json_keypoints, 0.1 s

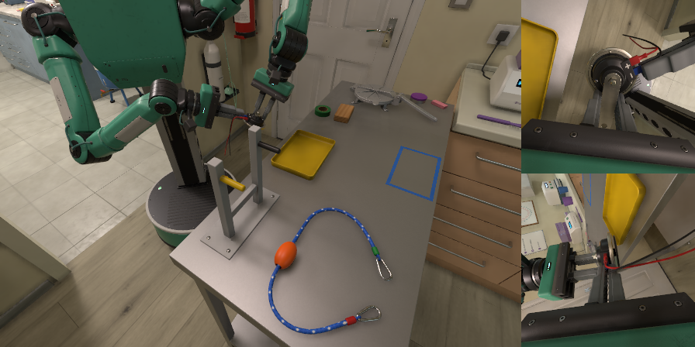R 436 300 136, -3 92 -38, -1 -38 -92, 4. L 418 367 117, 0 -40 -92, -56 -76 33, 20. Camera 1074 245 505, -71 13 -70, 20 98 -2
{"right": {"points": [439.7, 188.9, 181.4, 435.8, 304.3, 146.6, 435.6, 295.3, 124.9]}, "left": {"points": [418.0, 414.8, 226.4, 406.8, 351.5, 123.2, 428.9, 381.5, 110.0]}}

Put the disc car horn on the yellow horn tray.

{"right": {"points": [437.4, 188.5, 183.9, 433.4, 302.7, 146.0, 433.3, 294.8, 127.6]}, "left": {"points": [417.2, 410.2, 228.3, 410.9, 351.4, 123.4, 422.5, 366.1, 116.4]}}
